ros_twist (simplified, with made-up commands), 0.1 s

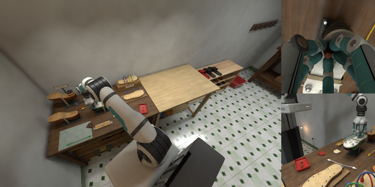R 739 76 135, 0 0 -100, 55 -83 0, 18, tips 0 -17 147, 16 -5 146, 10 13 146, -10 13 146, -17 -5 147. Base. Camera 2 134 978, 49 -45 -75, -68 -74 0

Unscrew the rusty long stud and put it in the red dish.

twist: {linear: {x: -0.005, y: -0.008, z: -0.005}, angular: {x: -0.01, y: 0.03, z: -1.90}}
gripper: {position: 0.017}
thumb: {thumb_x: 0.000, thumb_y: 0.000, thumb_z: 0.000}
index: {index_x: 0.000, index_y: 0.000, index_z: 0.000}
middle: {middle_x: 0.000, middle_y: 0.000, middle_z: 0.000}
ring: {ring_x: 0.000, ring_y: 0.000, ring_z: 0.000}
little: {little_x: 0.000, little_y: 0.000, little_z: 0.000}
cmd_vel: {linear: {x: 0.000, y: 0.000}, angular: {z: 0.00}}
